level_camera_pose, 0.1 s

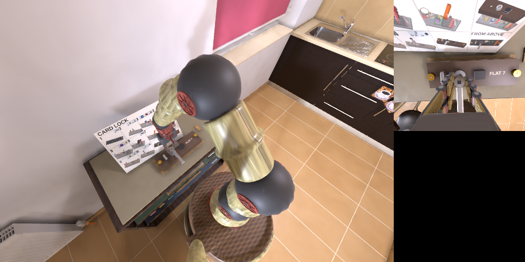R -147 787 381, 0 100 -1, 75 1 67, 26. Base. Camera 905, 0 84 54, 100 0 0
R463697345500600499575501567026 B500500500

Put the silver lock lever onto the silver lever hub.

R463697345500600499575501567017
